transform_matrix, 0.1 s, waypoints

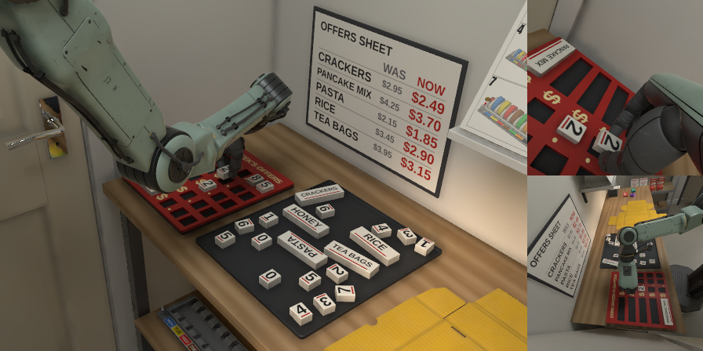R 462 440 51, -1 2 -100, -29 96 2, 11, tips 20 35 149, 21 77 150, 8 53 86, -14 49 77. Camera 100 -685 775, 32 78 -53, 93 -36 2
matrix: -0.957 -0.290 -0.009 0.462 -0.290 0.957 0.018 0.440 0.003 0.020 -1.000 0.051; gripper: 0.011; thumb: 0.020 0.035 0.149; index: 0.021 0.077 0.150; middle: 0.008 0.053 0.086; ring: -0.014 0.049 0.077

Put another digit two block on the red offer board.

matrix: -0.959 -0.282 -0.010 0.462 -0.282 0.959 0.020 0.440 0.003 0.022 -1.000 0.037; gripper: 0.000; thumb: 0.020 0.038 0.148; index: 0.021 0.074 0.149; ring: -0.014 0.049 0.076
